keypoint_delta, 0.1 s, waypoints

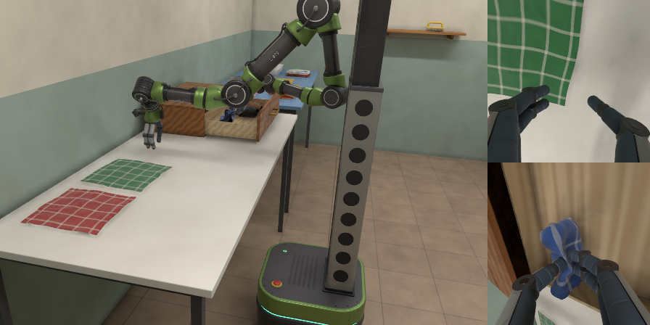R -37 529 2024, -50 86 12, 83 51 -20, 0, tips 0 -10 146, 12 5 147, -12 6 147. L -340 542 1558, -1 100 0, 23 0 97, 57, tips 0 37 146, 12 -36 147, -12 -37 147. Base. Camera 642, 1 37 93, 100 -3 0

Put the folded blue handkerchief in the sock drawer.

R503511499522515495524511494t500511495i500491496m500490496 L500500500502499504499499495t500500500i500501500m500500500 B500499500
